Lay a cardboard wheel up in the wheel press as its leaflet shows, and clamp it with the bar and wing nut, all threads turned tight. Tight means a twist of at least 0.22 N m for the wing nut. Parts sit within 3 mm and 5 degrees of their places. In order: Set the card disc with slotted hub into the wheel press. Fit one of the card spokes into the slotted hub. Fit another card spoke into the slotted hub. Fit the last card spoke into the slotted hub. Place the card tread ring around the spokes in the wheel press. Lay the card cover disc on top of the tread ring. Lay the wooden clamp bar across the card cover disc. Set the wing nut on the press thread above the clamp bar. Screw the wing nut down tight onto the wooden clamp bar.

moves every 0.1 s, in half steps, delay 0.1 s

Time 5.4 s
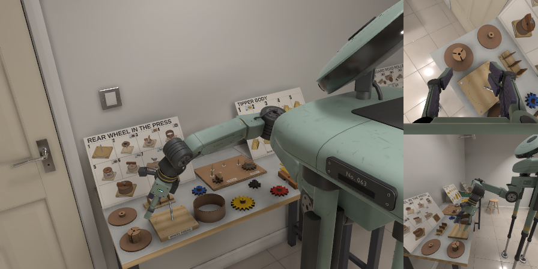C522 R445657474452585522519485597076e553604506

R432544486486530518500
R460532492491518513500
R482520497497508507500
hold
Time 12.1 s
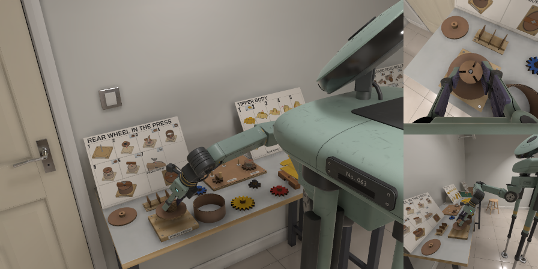C522 R462666490451580535558500582044e573613511

R502540499
R502524499
R500512500
R500504500
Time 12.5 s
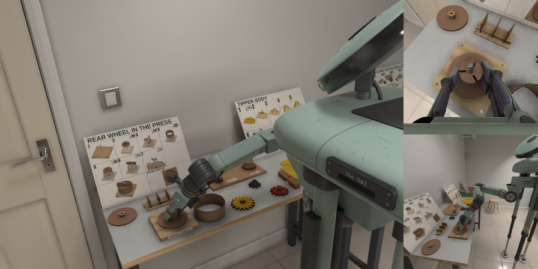C522 R462674490450580535558500582043e572618511

hold
hold
R500500500500500500521
hold
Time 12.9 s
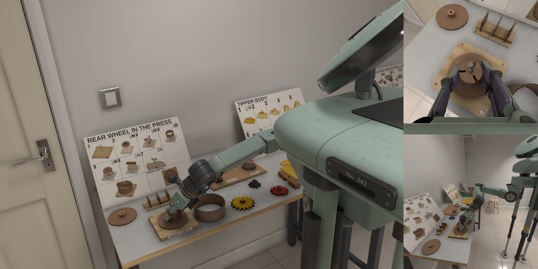C522 R462675490451580535558500582043e572618511

hold
hold
hold
hold
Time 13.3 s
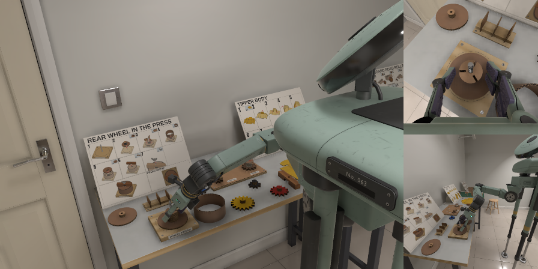C522 R462675490451580535558500582064e572618511

R500496500
R500488500
R500468500
R500442500
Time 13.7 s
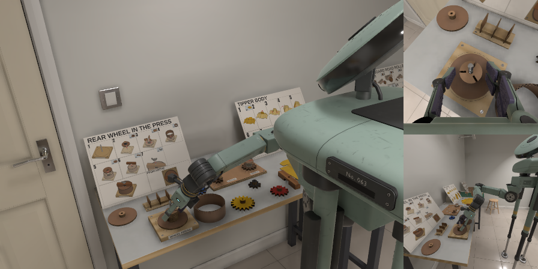C522 R462672490450580535558500582064e572616511

R498424504499502498500e506456494
R495418510498504497500e499450491
R485430528495510496500
R474456552492520491500
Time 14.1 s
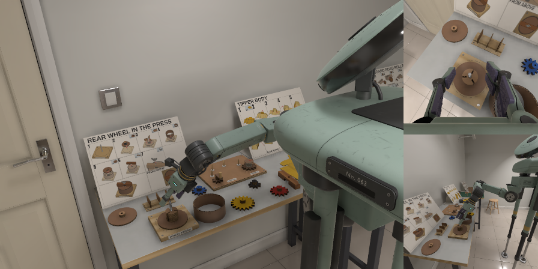C522 R461656492453581535561501580064e572607510

R461478574489526486500
R456492584488530484500
R457506586486532485466
R457520586485532488500
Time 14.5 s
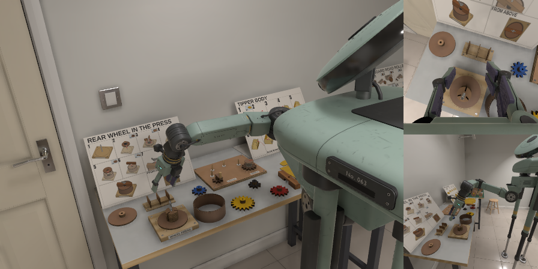C522 R454653507467588535574500568064e563605508

R457534586485530488500
R459542580485530488500
R466546566487524491500
R477550545492516495500
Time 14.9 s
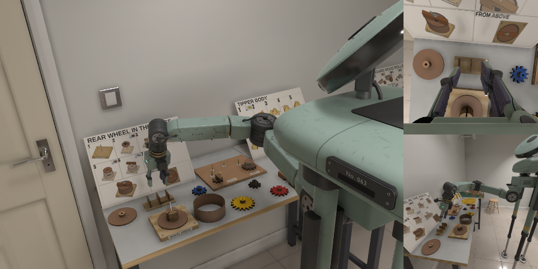C522 R445660524483594530587500550040e548609506

R487544527496510498500
R495530510
R499514503
R500506500
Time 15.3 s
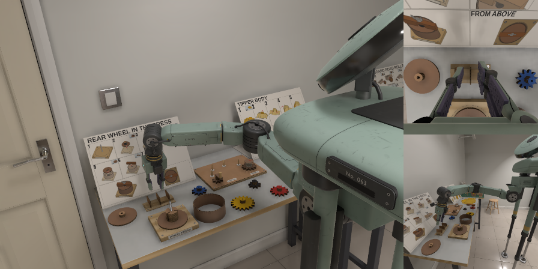C522 R443667529487595527590500544030e541613505

hold
hold
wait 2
R500510500500500500488
R500520500
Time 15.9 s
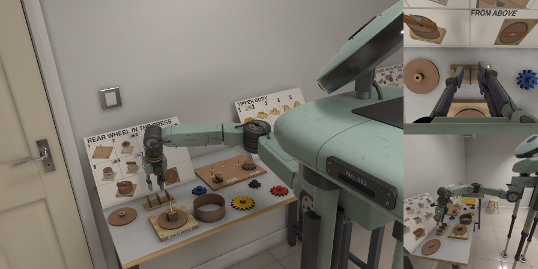C522 R443668529486595528590500545030e541614505

R499536498500502500500
R499542498501502502473
R499534498
R501520502500500500500
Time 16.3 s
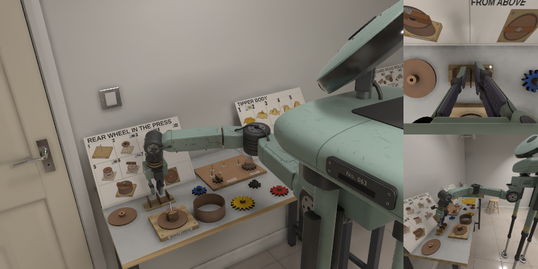C522 R442674528486595528590500544012e541617505

hold
hold
hold
R500498500
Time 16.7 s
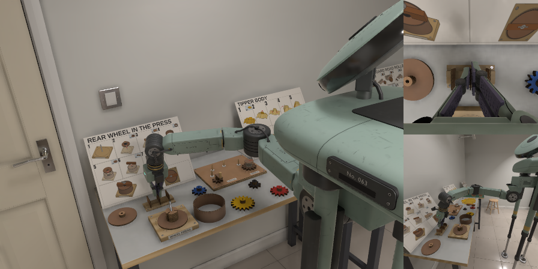C522 R443676529486595529590500544002e541618506

R501484497
R505454492
R510430482
R523430457
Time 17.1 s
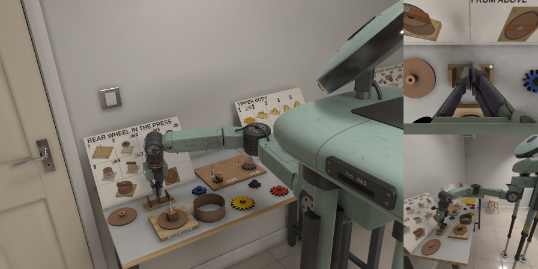C522 R443672528486595528590500544002e542616506

R533448432
R543464414
R547474409
R541488420
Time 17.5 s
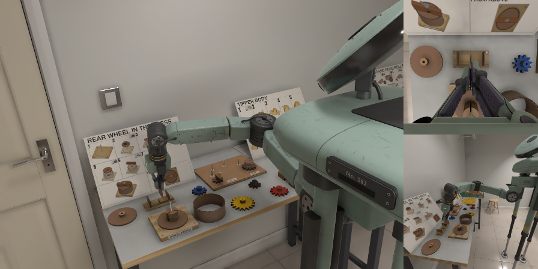C522 R449660515486595529590500544002e548608506

R534500434e517498504
R519510459
R509512480
hold
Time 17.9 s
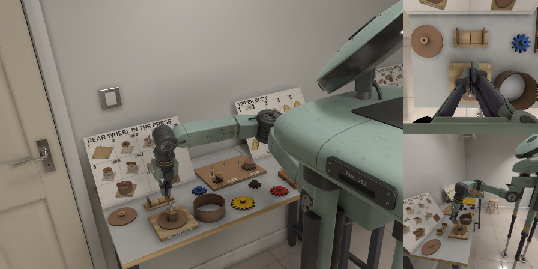C522 R456660501486595529590500544002e552607507

hold
hold
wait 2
R498502501
R498504501
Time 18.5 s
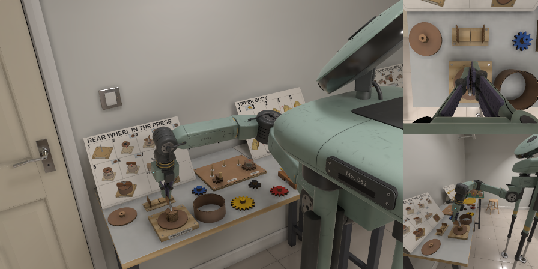C522 R456660501486595528590500544002e552607507

R497510499
R497516499
R498526501
R500534500
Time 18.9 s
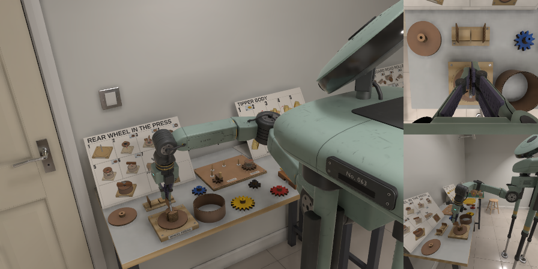C522 R456664501486595528590500544002e552608507

R501538497
R501534497
R502522499
R502512499
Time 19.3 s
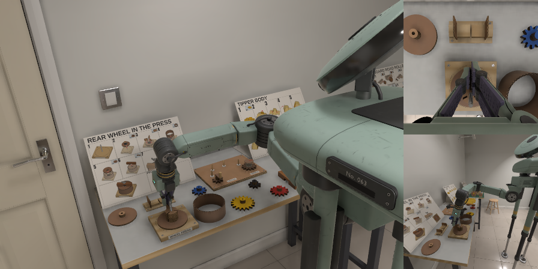C522 R456670501486595528590500544002e552611508

hold
R499502498
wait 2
R500500500500500500512
hold
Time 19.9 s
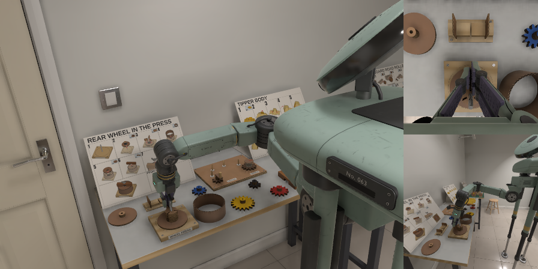C522 R456671501486595528590500544002e552612508

hold
hold
R500498500
R500490500
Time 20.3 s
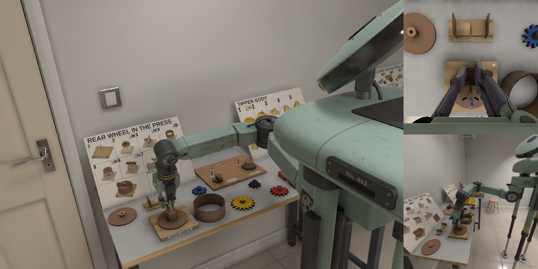C522 R456671501486595528590500544018e552611508

R498478501
R494456506503500501500
R485440514507500503500
R464448532514500508500
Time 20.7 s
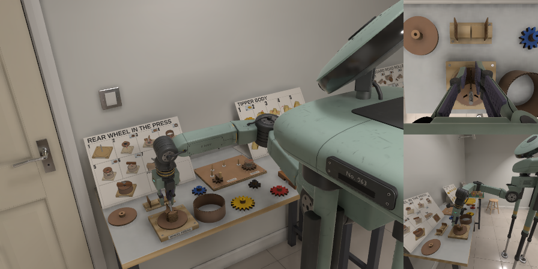C522 R456666501486595529590500544018e552609507

R442472551524500511500
R433508559530500514500
R432534557528500515500
R445554549525500513500
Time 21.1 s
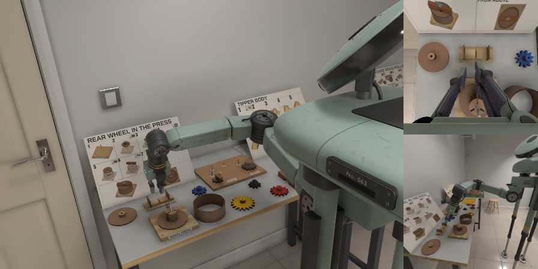C522 R446660510480588542590500544018e546606505

R462564533517500508500
R480566517510500505500
R492558505504500502482
R498540501
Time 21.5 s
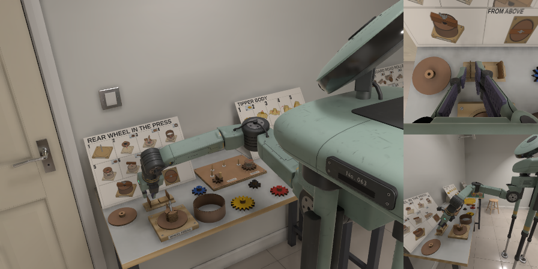C522 R437672518475581553590499544018e540612504

R501520502
hold
hold
hold
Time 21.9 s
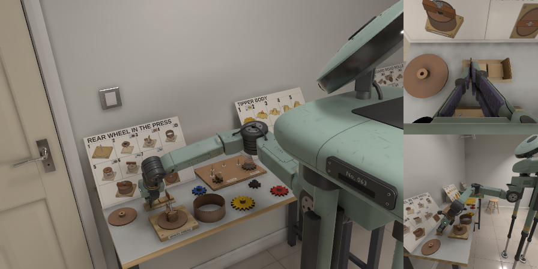C522 R437677518475581553590500544003e540615505

R501492497
R503480493500504500500
R511460479501516502500
R519446462500532500500
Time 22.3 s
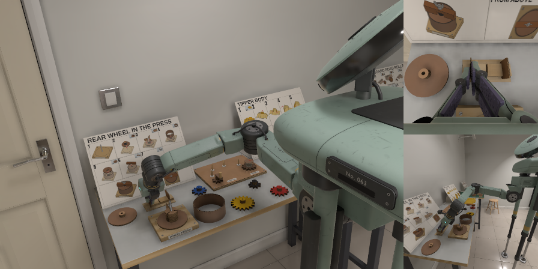C522 R437675517475581553590500543002e540614504

R528440440500548500500
R533444425499562498500
R539458419501568497500
R538468417501568497500e436466451
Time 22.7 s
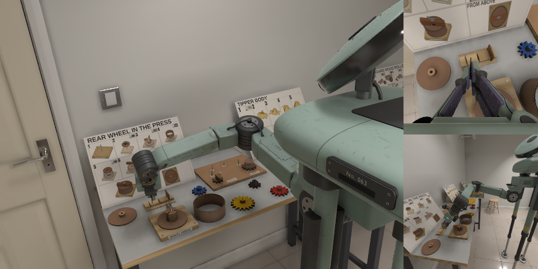C522 R443664506492581559599501513002e533607500

R538480414501568497500e442454445
R538488417499568498500e448460448
R536500425499562498500e456468452
R528510442500548500500e469482465
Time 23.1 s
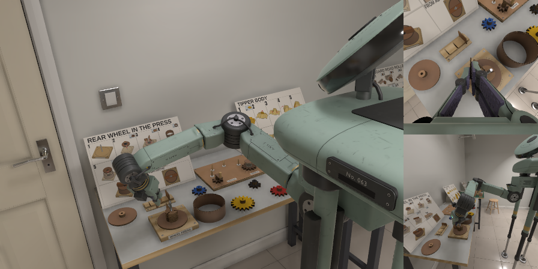C522 R450659489520581556594500465002e521600490

R515514464500530500500
R507512484
R502508496
hold
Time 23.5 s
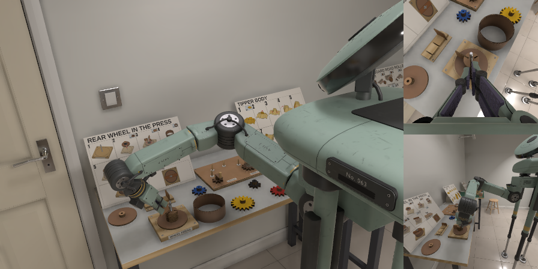C522 R454661480533581549583500444002e516598485

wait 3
R500502500
R500504500
R500510500
R499518498
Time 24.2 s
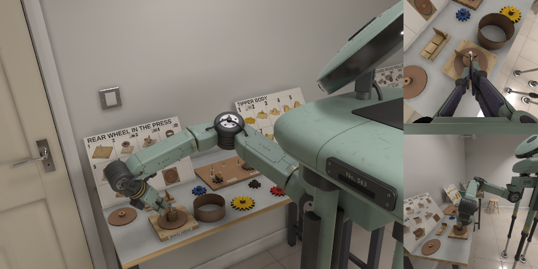C522 R454662480533581549583500444002e516598485

R500528500
R500534500
R501536502
R501534502e494506499
